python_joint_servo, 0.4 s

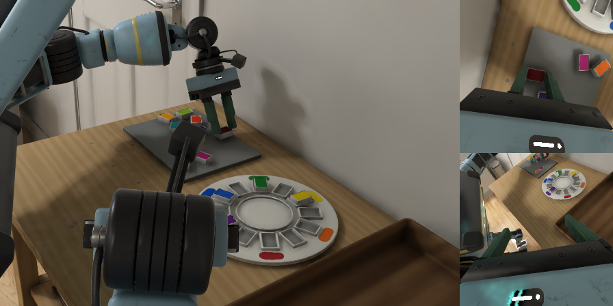R joints 105 56 -16 122 -57 90 -4, 389 -204 1088, 14 79 -60, 98 -19 -2, 110. L joints 128 58 -83 63 -70 84 -59, 637 437 862, 19 -40 -90, -90 -43 0, 35. Torso joints 263. Base. Camera 304 -690 1474, 26 83 -50, 96 -26 6
right.servo_j([1.836, 0.980, -0.274, 2.129, -0.992, 1.576, -0.064])
right.gripper.move(0.110)
left.servo_j([2.229, 1.009, -1.455, 1.100, -1.227, 1.464, -1.032])
left.gripper.move(0.035)
torso.move(0.263)
base.move(0.000, 0.000, 0.000)

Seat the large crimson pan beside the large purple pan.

right.servo_j([1.835, 0.980, -0.273, 2.128, -0.992, 1.576, -0.065])
left.servo_j([2.270, 1.019, -1.450, 1.303, -1.284, 1.406, -0.716])
left.gripper.move(0.030)
